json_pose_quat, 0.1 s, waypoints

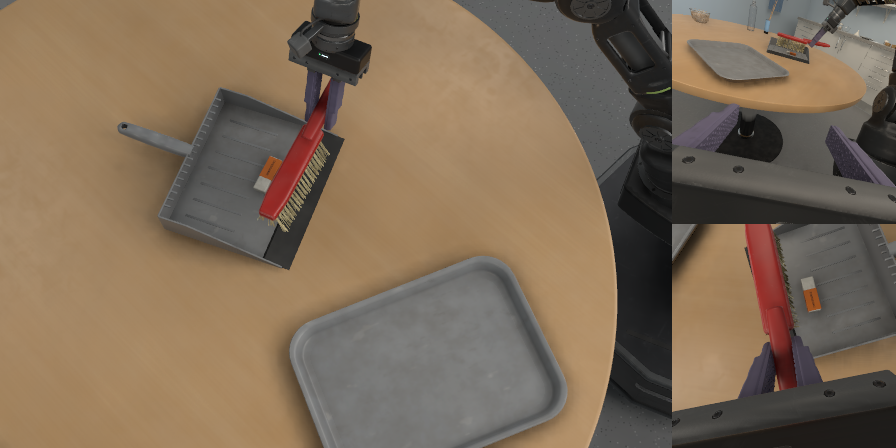R 288 -690 848, 42 -2 -91, -3 -100 1, 22. L 386 54 851, 0 -96 -27, -100 -1 4, 110. Camera 985 -222 2346, -33 -23 -92, -41 91 -8
{"right": {"position": [0.288, -0.690, 0.848], "rotation": [0.006, 0.976, -0.013, 0.217], "gripper": 0.022}, "left": {"position": [0.386, 0.054, 0.851], "rotation": [0.437, 0.573, -0.552, 0.420], "gripper": 0.110}}

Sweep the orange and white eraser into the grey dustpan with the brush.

{"right": {"position": [0.289, -0.682, 0.855], "rotation": [0.005, 0.976, -0.017, 0.217], "gripper": 0.000}}
